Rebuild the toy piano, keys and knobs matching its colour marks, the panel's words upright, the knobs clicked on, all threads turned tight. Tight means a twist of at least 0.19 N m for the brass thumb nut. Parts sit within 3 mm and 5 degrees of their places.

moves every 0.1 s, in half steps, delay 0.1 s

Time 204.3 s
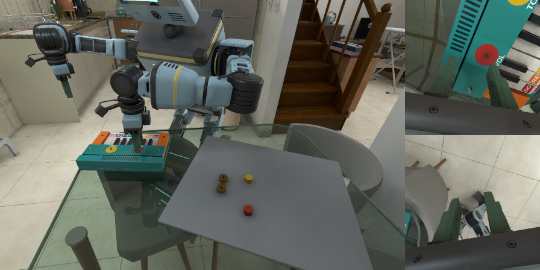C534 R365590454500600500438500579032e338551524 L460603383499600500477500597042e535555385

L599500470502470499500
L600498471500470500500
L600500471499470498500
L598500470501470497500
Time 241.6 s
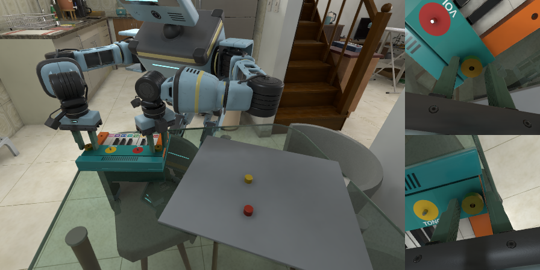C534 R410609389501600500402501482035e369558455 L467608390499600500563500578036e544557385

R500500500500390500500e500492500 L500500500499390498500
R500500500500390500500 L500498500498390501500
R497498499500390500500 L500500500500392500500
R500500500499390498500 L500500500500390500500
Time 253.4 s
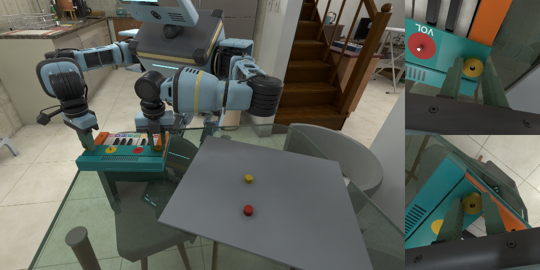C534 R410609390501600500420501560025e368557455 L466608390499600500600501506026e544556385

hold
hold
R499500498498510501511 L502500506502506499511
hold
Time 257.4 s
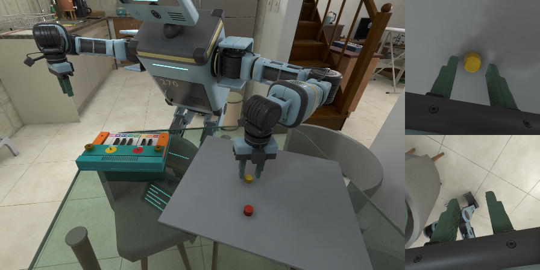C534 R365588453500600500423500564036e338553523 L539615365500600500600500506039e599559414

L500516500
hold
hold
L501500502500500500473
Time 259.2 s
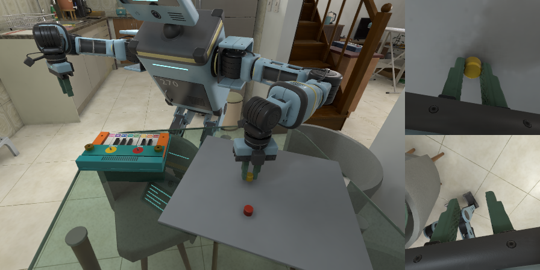C534 R365588453500600500423500564036e338553523 L538609365500600500600500506023e599558413

R500500500 L433438514e464480461
L407462518e450480451
L396480522
L392494523
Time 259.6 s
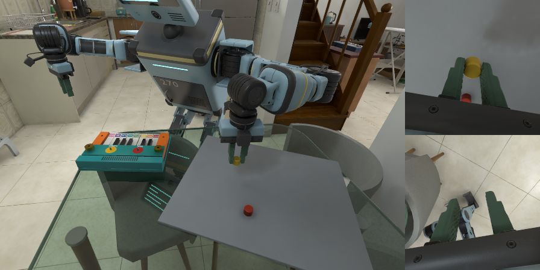C534 R365588453500600500423500564036e338553523 L522599369500600500600500506023e588555403

L392500523
L392500523
L392500523e414494455
L390500523e407488459
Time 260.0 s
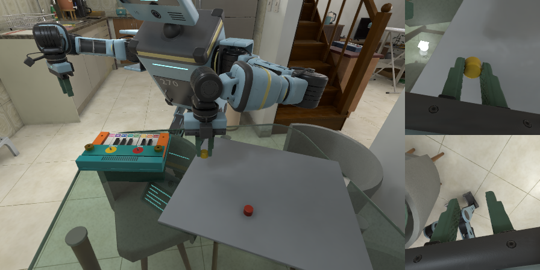C534 R365588453500600500423500564036e338553523 L498599374500600500600500506023e570554392

L390500523e405490466
L392500523
L392500523
L392500523
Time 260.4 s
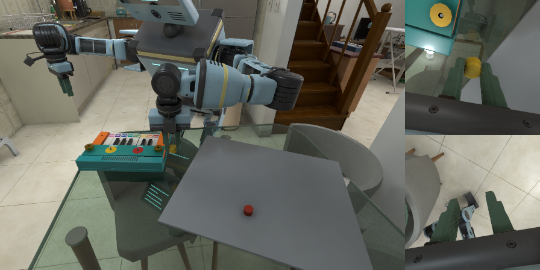C534 R365588453500600500423500564036e338553523 L471599380500600500600500506023e548553386

L392500523
L392500523
L392502523498498501500
L396502522e397490515
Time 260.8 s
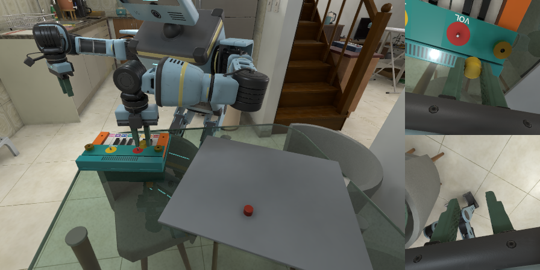C534 R365588453500600500423500564036e338553523 L447599386500600500600500507023e524553386

L401506520
L411508518
L437516512
L462522506
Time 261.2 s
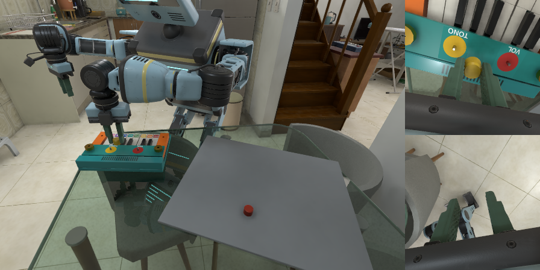C534 R365588453500600500423500564036e338553523 L430601390500600500600500507023e506552391

L482516504
hold
hold
hold
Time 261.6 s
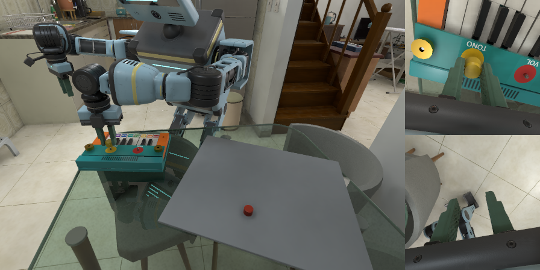C534 R365588453500600500423500564036e338553523 L426604391500600500600500507023e504554392

L499504498
L499510498501500502500
L499514498
L501514497
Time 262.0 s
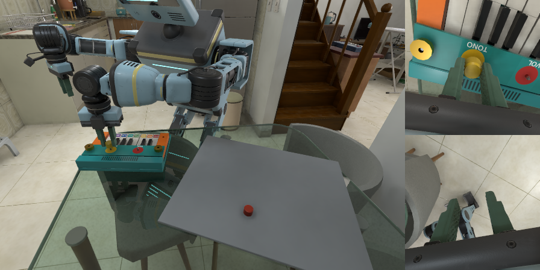C534 R365588453500600500423500564036e338553523 L426605390499600500600501507023e504555391

L500516500
L500518500
L500512500
hold
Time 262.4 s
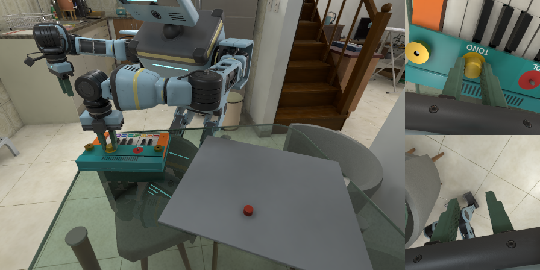C534 R365588453500600500423500564036e338553523 L426608390499600500600501507023e504556391

hold
L500512500
L500518500
L500522500
L500528500
L500532500
L500538500
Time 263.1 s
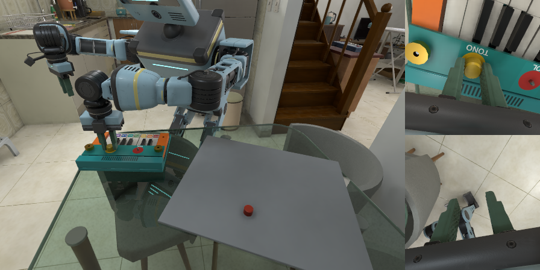C534 R365588454500600499423500564036e338553523 L426608390499600500600501507023e504556391

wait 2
L500528500
L500518500
L500506500
L500498500
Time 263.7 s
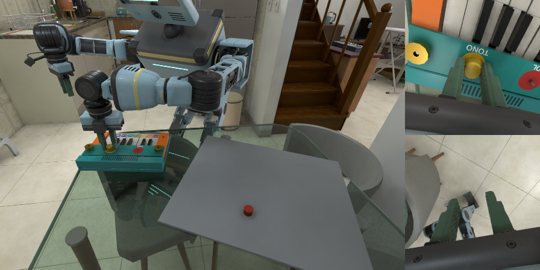C534 R365588453500600500423500564036e338553523 L426608390499600500600501507023e504556391

L500496500
hold
hold
L500496500498498501511
hold
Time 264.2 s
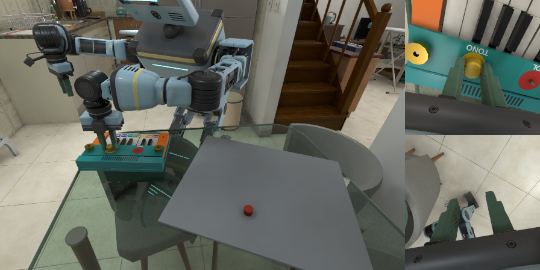C534 R365588453500600500423500564036e338553523 L426608390499600500600501507023e504556391

L500498500500500500500
hold
L500492500500500500506
L500474500
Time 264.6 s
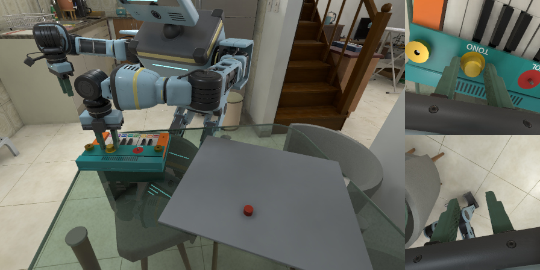C534 R365588453500600500423500564036e338553523 L426607390499600500600501508039e504556391

L516466493
L546472479
L570484464
L587494457
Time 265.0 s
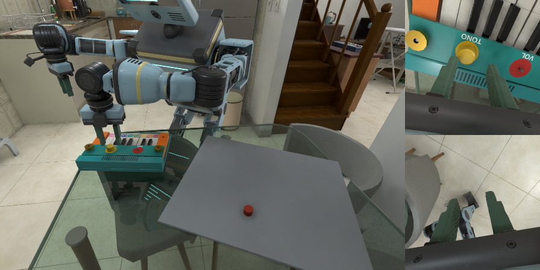C534 R365588453500600500423500564036e338553523 L435601386499600499600501508040e513553388

L593500457502502499500
L595502456
L595500454
L595500454e585496497
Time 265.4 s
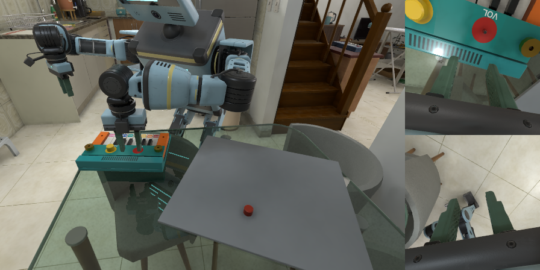C534 R365588453500600500423500564036e338553523 L453601377499600500600501507040e533554385

L593500455
L595500454
L595500454
L595502454
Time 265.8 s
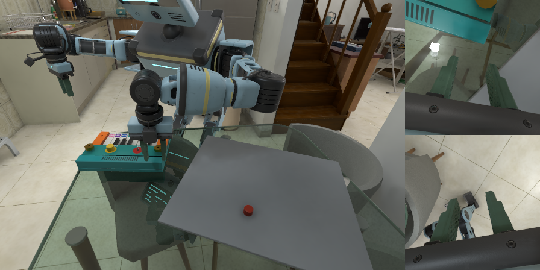C534 R365588453500600500423500564036e338553523 L474601366499600500600501507040e551554386

L593500455
L595500454
L595500454e559494521
L595500454
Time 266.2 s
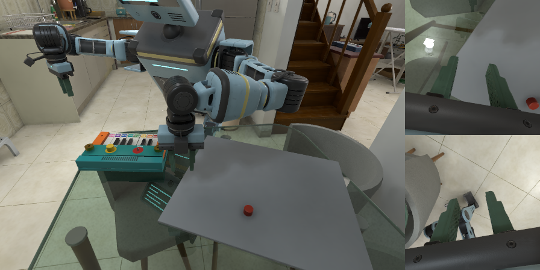C534 R365588453500600500423500564036e338553523 L495601356499600500600501507040e566554390

L593500455
L595502454
L591504456
L585508457
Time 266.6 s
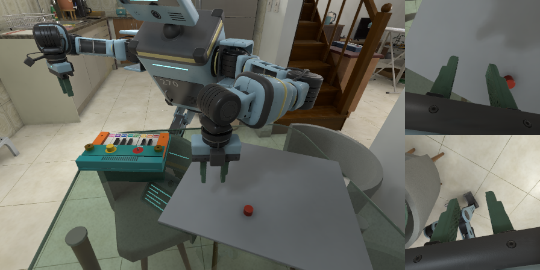C534 R365588453500600500423500564036e338553523 L518601345499600500600501507040e576555395

L578518462
L569530467
L549538476
L525538487
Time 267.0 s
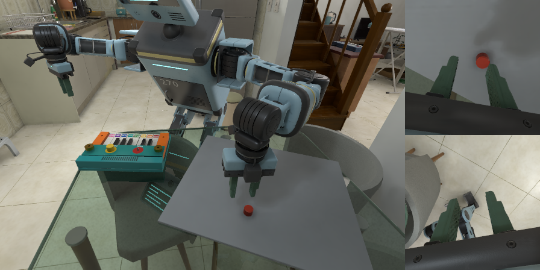C534 R365588453500600500423500564036e338553523 L531606338499600500600501507040e581557398

L509530495
hold
L500502500
L498500501502502499500
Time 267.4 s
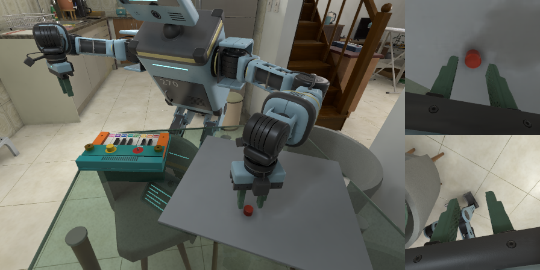C534 R365588453500600500423500564036e338553523 L533611337500600500600501507040e581559398

hold
L500500500500500500500
L500506500
L501520502
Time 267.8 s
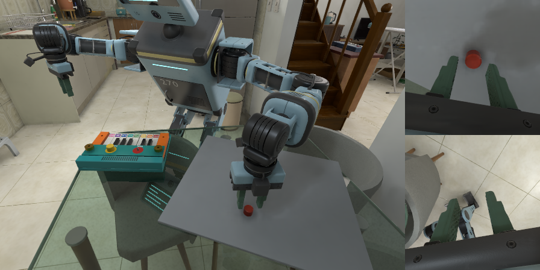C534 R365588453500600500423500564036e338553523 L533611337500600500600500506040e581559398

L501530502
L502530499
L502520499
L500510500
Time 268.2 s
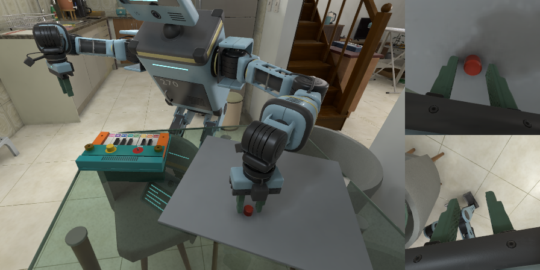C534 R365588453500600500423500564036e338553523 L534617337500600500600500506040e581561398

hold
hold
L500500500500500500473
hold
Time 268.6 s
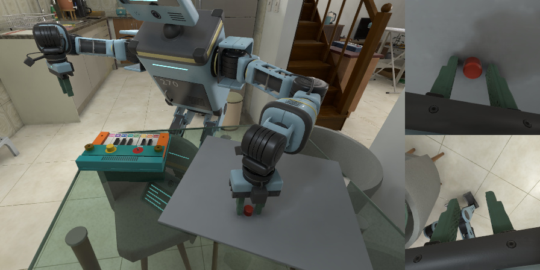C534 R365588453500600500423500564036e338553523 L534618337500600500600500506035e581561398

hold
hold
hold
hold
L500480500e499486498
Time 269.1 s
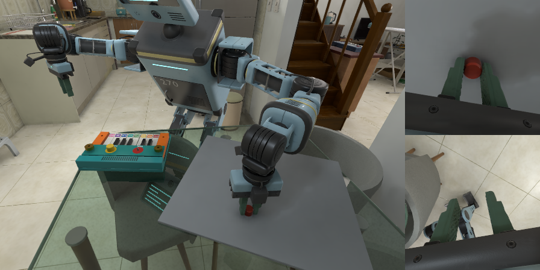C534 R365588453500600500423500564036e338553523 L534617337500600500600500506023e581561398

L498458501
L486436509
L472426518
L445438533
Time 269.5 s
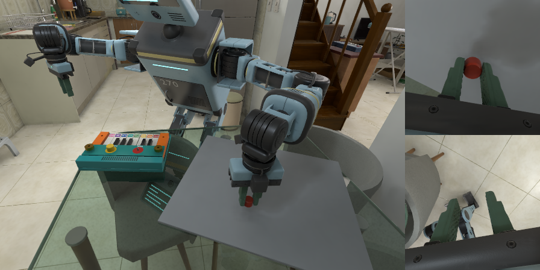C534 R365588453500600500423500564036e338553523 L529603339500600500600500507023e581556398

L421462549
L409482555
L407492558e467492481
L409500557e467492483
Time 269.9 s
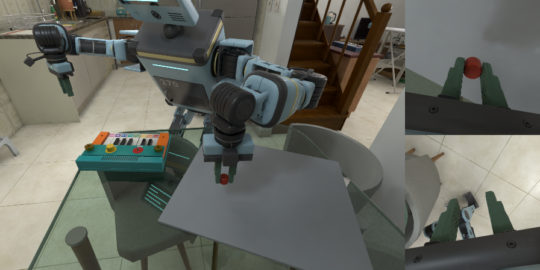C534 R365588453500600500423500564036e338553523 L510599352500600500600500506023e575554394

L407500558
L407500556
L407500556
L407500558
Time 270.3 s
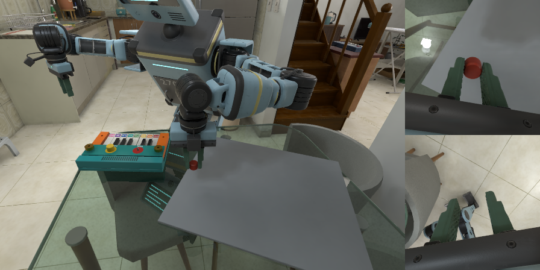C534 R365588453500600500423500564036e338553523 L492600363500600500600500506023e564554390

L407500558e437494481
L407500556e431492483
Re501494502 L407500556e424494485
L409500555498500501500e423494489
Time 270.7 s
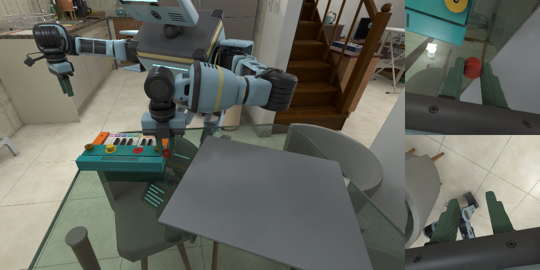C534 R365588453500600500423500564036e338553523 L469600378500600500600500506023e548553386

L412502554
L418508552
L426512545501498502500
L445516533
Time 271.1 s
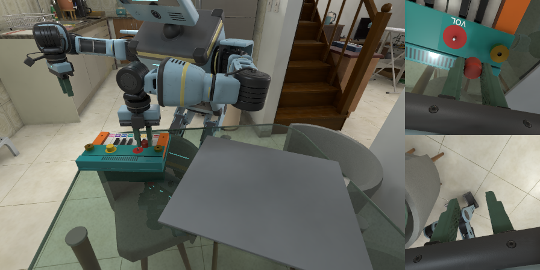C534 R365588453500600500423500564036e338552523 L454601387499600500600501507023e531553385

L466520519
L486516509
L497506503
hold
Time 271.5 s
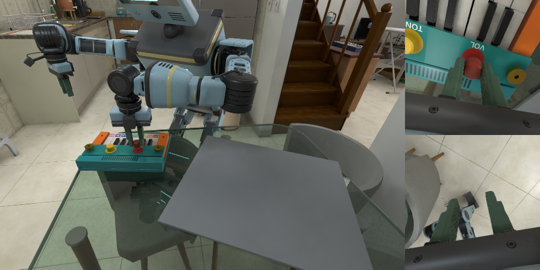C534 R365588453500600500423500564036e338552523 L449604390499600500600501507023e527555385

hold
L499504498
L499510498
L500512500
L500512500
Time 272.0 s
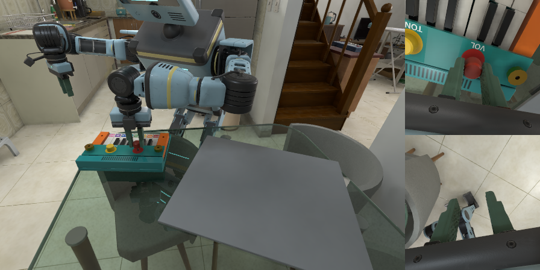C534 R365588453500600500423500564036e338552523 L449605390499600500600501507023e527555385

L500516500
L500518500
L500512500
hold
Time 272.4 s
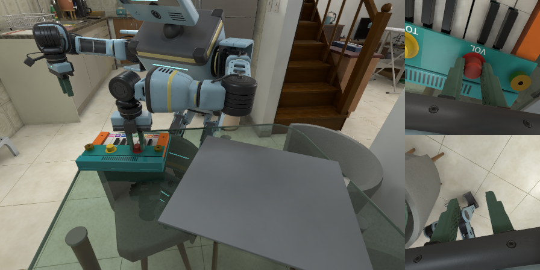C534 R365588453500600500423500564036e338552523 L449608390499600500600501507023e527557385

hold
L500510500
L500516500
L500522500
L500526500
L498530501
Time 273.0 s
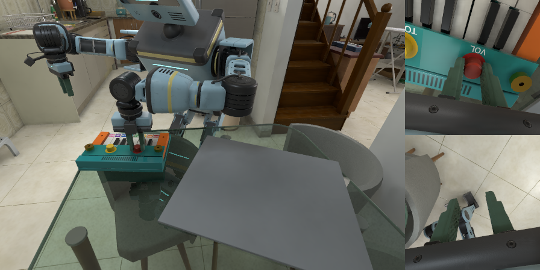C534 R365588453500600500423500564036e338552523 L449609390499600500600501507023e527557385

L498536501
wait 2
L501526502
L501516502
L499506503
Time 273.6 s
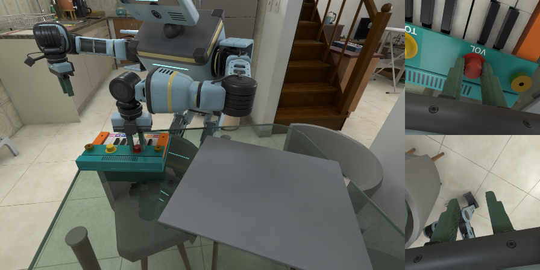C534 R365588453500600500423500564036e338552523 L449609390499600500600501507023e527557385

L498498501
L498496501
hold
hold
L499496503500500500510
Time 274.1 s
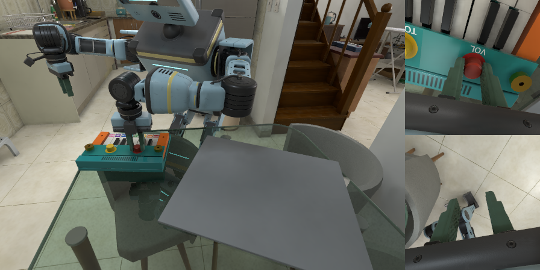C534 R365588453500600500423500564036e338552523 L449609390499600500600501507023e527557385

hold
L500496500
hold
L501490497501500502540
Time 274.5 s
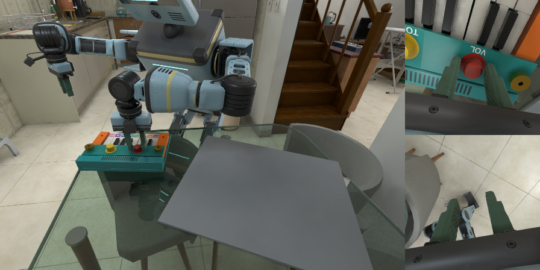C534 R365588453500600500423500564036e338552523 L449608390499600500600501507040e526557385

L500472500500500500540
L511464501500494500540
L530472503500482500538e531476498
L547484503502470499500e546484498
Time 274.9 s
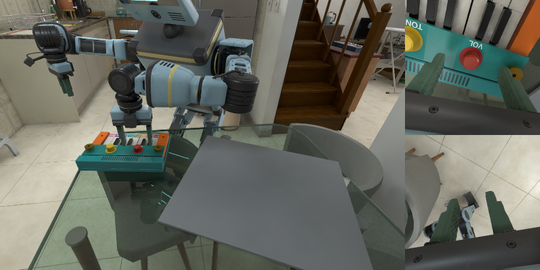C534 R365588453500600500423500564036e338552523 L453601390499600500599501516095e530553385

L556492503502464499500
L560498504502464499500
L560500504501464497500
L560500504501462497500
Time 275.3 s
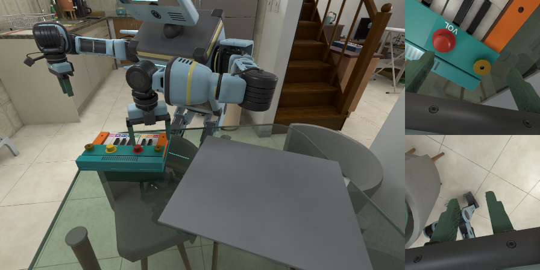C534 R365588453500600500423500564036e338552523 L466601391499600501590500543100e542553385

L560500504502462499500
L560500504502462499500
L560500504501462497500
L561500505501464497500
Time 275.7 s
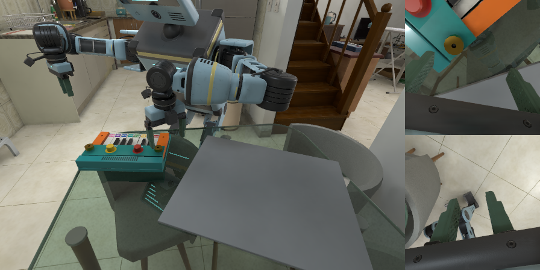C534 R365588453500600500423500564036e338552523 L478601391499600502576499565100e555553387

L560500504501464497500
L560502504501462497500
L560502504501462497500
L560500504499464498500e559496525
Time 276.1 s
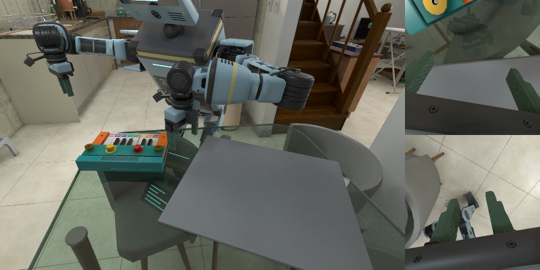C534 R365588453500600500423500564036e338552523 L491601392500600502555498584100e568554391

L560500504499464498500e560492529
L560498504502462499500
L558500504502462499500
L559502506501464497500
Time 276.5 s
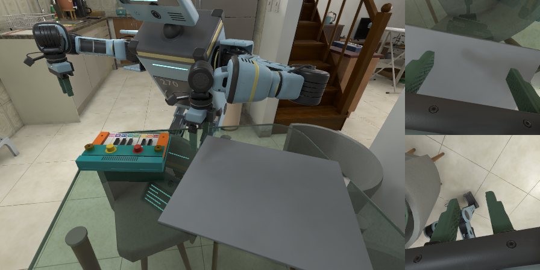C534 R365588453500600500423500564036e338552523 L504601393500600503529497596100e581553398

L560500504501464497500
L560500504501462497500
L560500504501462497500
L560500504501464497500
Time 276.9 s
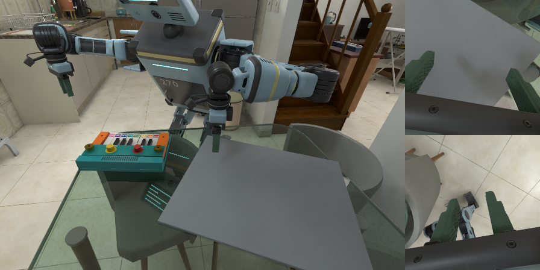C534 R365588453500600500423500564036e338552523 L518601394500600504500496600100e593554407

L560500504501464497500
L559500506501462497500
L559500508501462496500
L560500510501464496500
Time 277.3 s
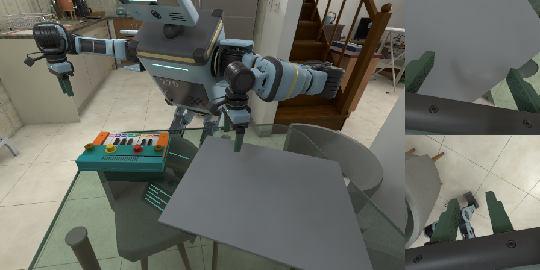C534 R365588453500600500423500564036e338552523 L533601395501600505469496595100e603555418

L559500514499464498500
L559500519499462498500
L560500522501462497500
L559500527501462497500
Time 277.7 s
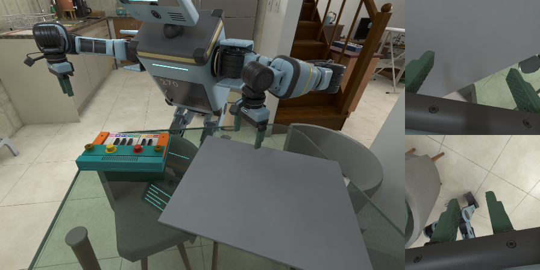C534 R365588453500600500423500564036e338552523 L546601399501600505443496582100e611556432

L560500529501464496500e531510570
L561500531501464496500e526514572
L559500531501462497500
L559500531501462497500
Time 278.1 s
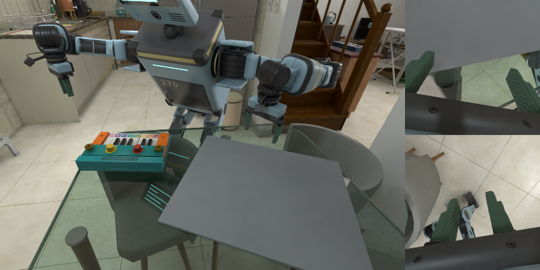C534 R365588453500600500423500564036e338553523 L558601405501600506424497565100e617559448

L558502529501464496500
L555510528499466496500
L554522529499466498500e504492577
L546540525501472497500
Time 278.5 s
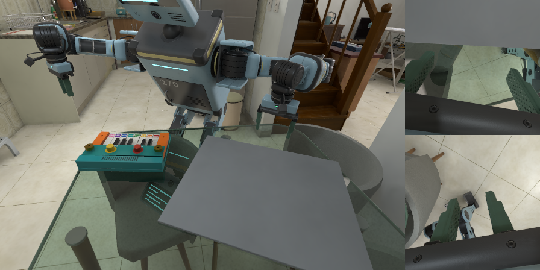C534 R365588453500600500423500564036e338553523 L570603411502600506409499542100e620558466

L535556518501480497500
L520560510499486498500
L508552504
L502540499
